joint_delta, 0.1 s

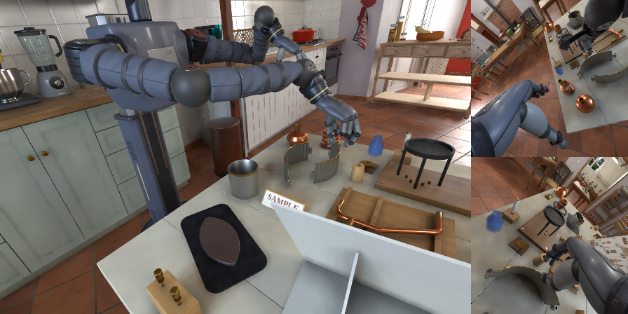R joints 78 -1 -85 57 40 -71 70, 695 51 875, 6 -1 -100, 99 -10 6, 21, tips 15 29 125, 24 65 126, 6 65 125, -10 40 66, -21 39 59. L joints 57 61 -36 129 61 -97 51, 473 265 1019, 0 0 -100, -100 0 0, 96, tips 15 12 123, 21 -106 124, 4 -106 125, -12 -107 122, -28 -104 102. Torso joints 642. Camera 757 -617 1181, -47 74 -48, 87 49 -9

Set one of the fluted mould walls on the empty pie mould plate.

R486496496489489514504499t500500500i500499500m500500500r500500500l499500500 L500500500500500500500500
